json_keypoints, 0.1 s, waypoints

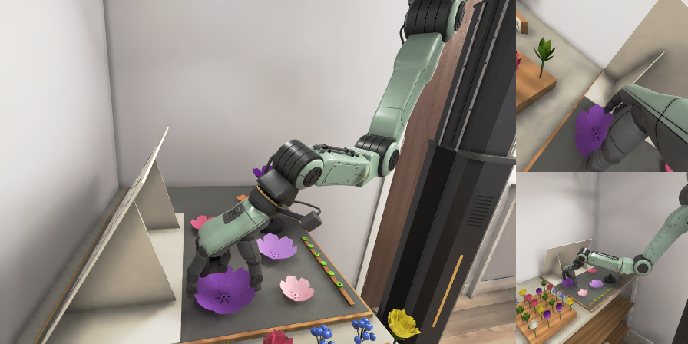R 517 470 45, 0 0 -100, 93 38 0, 68, tips 19 -6 149, 19 109 150, 8 53 84, -13 49 75. Base. Camera 437 836 391, 9 -95 -31, -99 -13 9
{"arm": {"points": [517.0, 469.8, 164.5, 476.0, 453.1, 44.7, 557.4, 486.1, 44.4], "thumb": [19.4, -6.0, 148.7], "index": [19.3, 109.0, 150.1], "middle": [7.8, 53.0, 84.1], "ring": [-13.3, 48.9, 74.7]}, "base": [0.0, 0.0, 0.000]}

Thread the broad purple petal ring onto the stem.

{"arm": {"points": [516.7, 459.5, 195.6, 482.4, 445.5, 75.8, 550.3, 473.0, 75.5], "thumb": [19.2, -3.0, 149.2], "index": [19.4, 106.2, 150.2], "middle": [7.8, 52.9, 82.6], "ring": [-13.3, 49.4, 73.6]}, "base": [1.0, 0.0, 0.000]}
